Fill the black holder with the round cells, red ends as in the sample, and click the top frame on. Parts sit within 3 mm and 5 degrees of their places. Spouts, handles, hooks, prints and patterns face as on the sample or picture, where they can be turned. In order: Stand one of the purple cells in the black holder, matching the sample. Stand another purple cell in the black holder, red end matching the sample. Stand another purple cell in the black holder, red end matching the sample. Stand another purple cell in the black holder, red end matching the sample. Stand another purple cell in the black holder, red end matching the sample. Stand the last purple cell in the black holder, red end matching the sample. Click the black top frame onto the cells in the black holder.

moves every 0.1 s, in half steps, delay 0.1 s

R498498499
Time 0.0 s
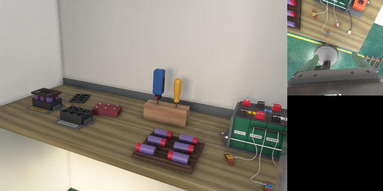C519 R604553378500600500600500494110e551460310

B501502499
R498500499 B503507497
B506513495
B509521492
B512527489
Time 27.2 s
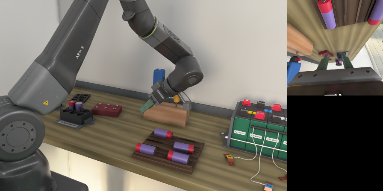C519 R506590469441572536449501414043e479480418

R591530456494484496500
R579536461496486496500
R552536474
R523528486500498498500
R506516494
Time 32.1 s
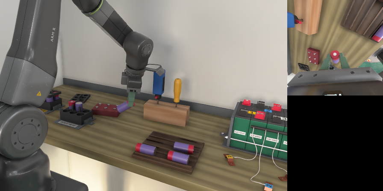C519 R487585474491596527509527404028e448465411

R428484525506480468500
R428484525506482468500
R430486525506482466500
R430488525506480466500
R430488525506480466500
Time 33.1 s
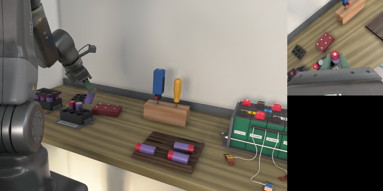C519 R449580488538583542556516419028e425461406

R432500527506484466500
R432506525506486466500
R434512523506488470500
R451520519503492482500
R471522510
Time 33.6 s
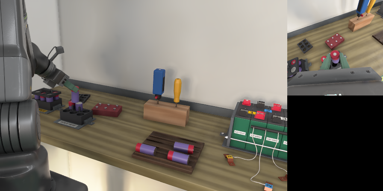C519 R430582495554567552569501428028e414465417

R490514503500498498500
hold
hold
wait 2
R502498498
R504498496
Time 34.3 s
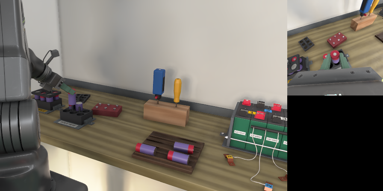C519 R428584496554566553570500428028e411468422

hold
R504498498
hold
hold
R500510498
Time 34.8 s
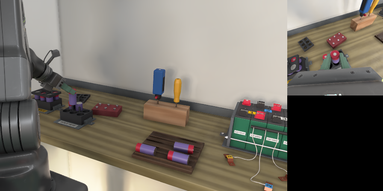C519 R428584496554566553570500428028e411468422

R498524496500500498500
R498536498
R500542498
R502540498
R502534498
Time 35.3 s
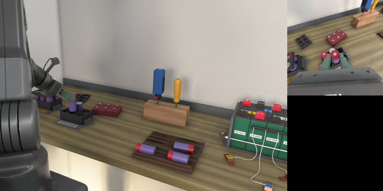C519 R428593495555565553570499428028e409472429

R500534498
R500540498
R500532498
R502520498500500500510
R502508498500500500506
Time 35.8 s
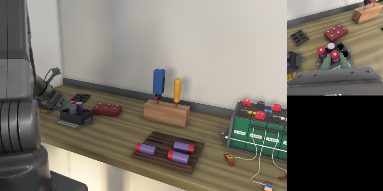C519 R428602495555565553570499428028e408478438

hold
hold
hold
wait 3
R500484498
R504466496
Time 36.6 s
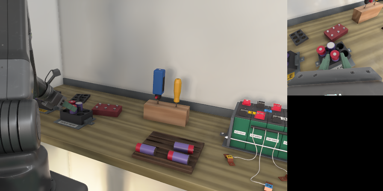C519 R428602495555565552570499428034e408479439

R527452484500504502500
R554446468498510506508
R579456456497518510500
R592470448497526514500
R598482445497530514500
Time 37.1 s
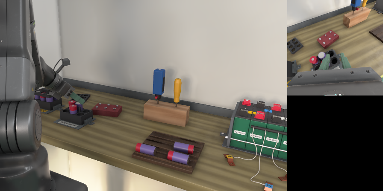C519 R441591488556569546563501422034e416469426

R600486443495532512500
R602490443495532510500
R600494445495534508500
R600496443497534508500
R600498443498534506500
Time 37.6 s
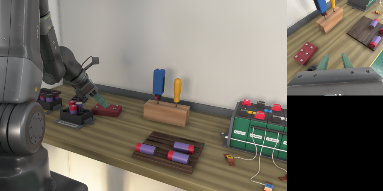C519 R468588474559577526536504407042e428464416

R602500443496534504500
R602502445496534502500
R600504445496534500500
R600506445496534500500
R600508445498534498500
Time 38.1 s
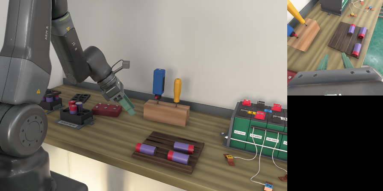C519 R495589459561579505506502400042e439464414

R600510445498532496500
R600516445496532496500
R598520447496532494500
R592528450497530492500
R579532458499524492500
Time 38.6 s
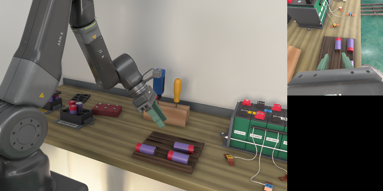C519 R522593444561577485476500403042e454469418

R554534472498514496500
R527528484
R508516495500502498500
R500504498
hold
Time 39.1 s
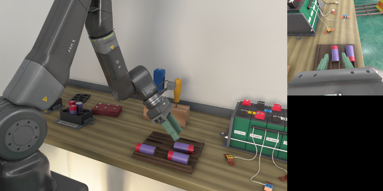C519 R532600438562576478467500406042e467475422

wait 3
R498498500
R496498500
R496498500
hold
hold
R500510498
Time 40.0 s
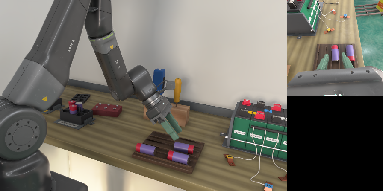C519 R532600439562576479467500406042e467475422

R500524498
R500538500
R500544500
R498536500
R498522498
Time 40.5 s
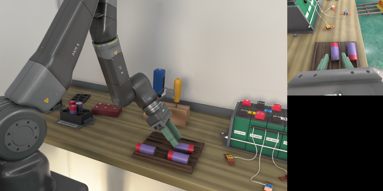C519 R532608439562576478467500406042e472480426

R498510498
hold
hold
R498498500500500500460
R498498500500500500460
R498498498500500500460
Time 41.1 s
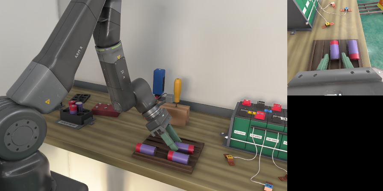C519 R532611439562576478467500406042e474482428

hold
R498498498500500500471
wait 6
R496484500
R490466503500500502500
R473448512503500512500
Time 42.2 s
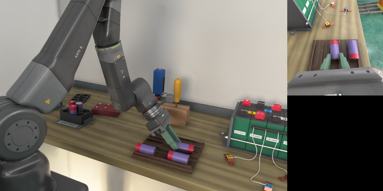C519 R532610439562576478467500406028e473481427

R456436523508500523500
R442438532512500529500
R431448537514502535500
R425456541513502537500
R421462542513500537500
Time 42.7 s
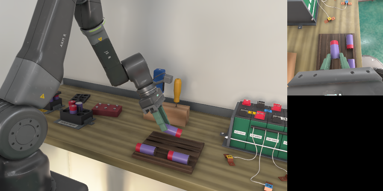C519 R520595445544588485467501406028e456469418

R419468542513500537500
R419470542513500539500
R419474542513500539500
R419476544513502539500
R417478544513502539500
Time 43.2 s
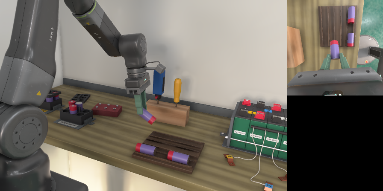C519 R499587457512599497467501406028e446464411

R417480544513500537500
R419482544513500537500
R419484544513502539500
R417488542511502539500
R417490542511500539500
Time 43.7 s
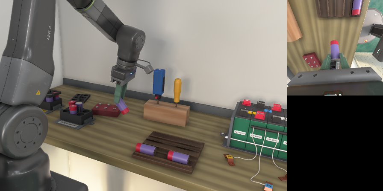C519 R476582470477597510465502406028e444464410

R417492544513500539500
R417494544513502537500
R417498544513502537500
R417502542511500539500
R419508542509500537500
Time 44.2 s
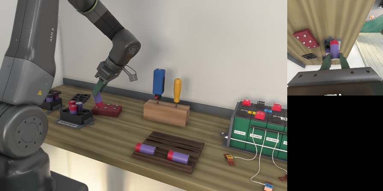C519 R454580482446582522465502406028e445466416

R425516539510502531500
R446522526507502519500
R469524514
R488516503
R496506498
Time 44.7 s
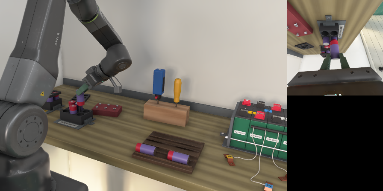C519 R437584492430566527464501407028e447471426

hold
hold
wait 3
R500500496
hold
R500498498
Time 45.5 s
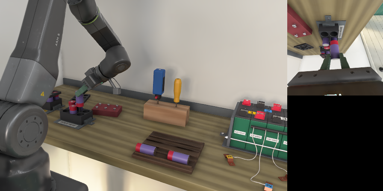C519 R437585492430567527464500407028e447471427

hold
hold
R500508498500500502500
R500522498500500504500
R500534500500500504500
R500540498
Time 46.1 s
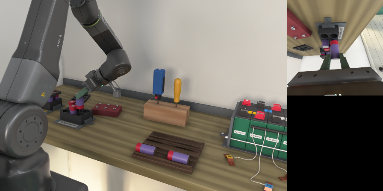C519 R437588492429565527464499407028e448473429

R500538498
R498532498
R498534498
R500538498
R500532498
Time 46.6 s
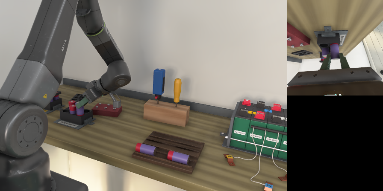C519 R437598492429565527464499407028e452478436

R500520498502500500510
R500508498502500500506
R500502498500500500500
hold
hold
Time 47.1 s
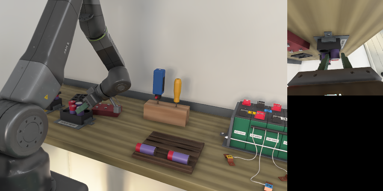C519 R437603492429565527464500407034e454481439

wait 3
R500482498
R502464494
R522448477
R545444459500500498508
R568454443498500496500
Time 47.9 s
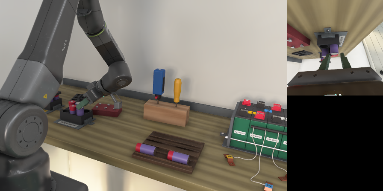C519 R439596490429565527464499407034e453477434

R581470432498502496500
R587482426498502496500
R588488424498500494500
R585494426496500494500
R585498426496500494500
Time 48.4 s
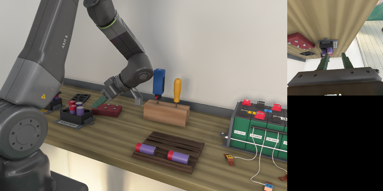C519 R460588472432568527463500407042e459471420

R588502424
R590504424498500494500
R590508424496502494500
R585512426496502494500
R585518426498500494500
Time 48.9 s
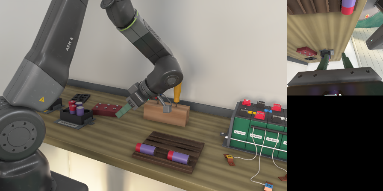C519 R484589452436572526462500408042e470472412

R585522428498500494500
R581530432
R571538439498500496500
R547540459498500496500
R524534480
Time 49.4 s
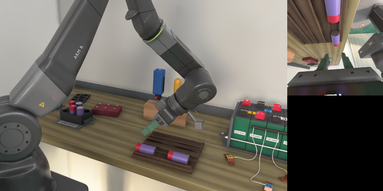C519 R506596434439574526461500408042e485479406

R507520492
hold
hold
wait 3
R496498502
hold
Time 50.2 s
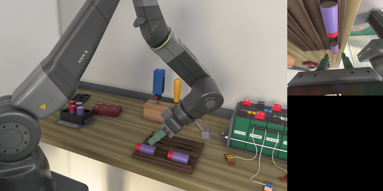C519 R510600431439575526461500408042e489482406

R496498500
hold
hold
R498510500
R498524500
R498538500
